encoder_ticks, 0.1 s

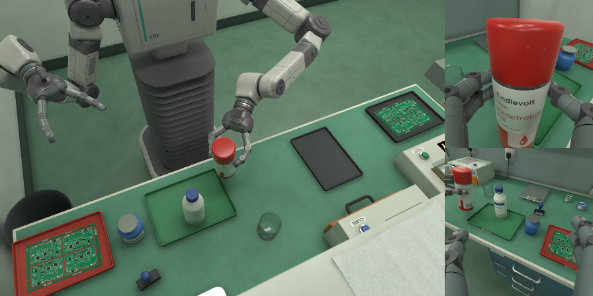R joints 4 17 53 137 -105 93 -124, 423 -374 269, 84 37 -39, 44 -89 11, 126, tips 0 -75 146, 12 74 147, -12 74 147. L joints 68 41 -67 106 -136 32 -63, 619 -33 161, 66 -66 -35, -71 -70 0, 57, tips 0 39 145, 12 -35 146, -12 -35 146. Torso joints 252. Camera 1022 -248 886, -50 25 -83, 41 91 3
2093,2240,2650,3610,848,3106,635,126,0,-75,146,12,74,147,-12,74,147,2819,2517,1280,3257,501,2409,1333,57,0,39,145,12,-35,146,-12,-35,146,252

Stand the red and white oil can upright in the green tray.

2093,2240,2650,3610,848,3106,635,126,0,-75,146,12,74,147,-12,74,147,2766,2474,1288,3229,437,2293,1327,42,0,-2,130,12,0,135,-12,0,135,252
